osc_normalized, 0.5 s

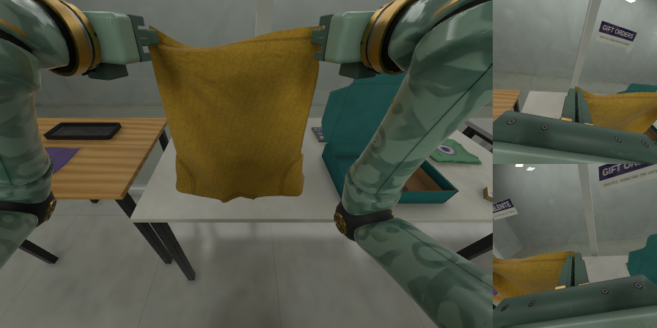R 515 -123 527, 95 27 -15, 27 -96 1, 3. L 511 160 527, 96 -24 -15, -24 -97 -1, 2. Base. Head 0 43. Camera 147 0 584, 73 0 -68, 0 -100 0

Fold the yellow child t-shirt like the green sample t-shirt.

[0.000, 0.000, 0.000, 0.000, 0.000, 0.000, 0.98, 0.000, 0.000, 0.000, 0.000, 0.000, 0.000, 0.97, 0.000, 0.000, 0.000, 0.000, 0.000]
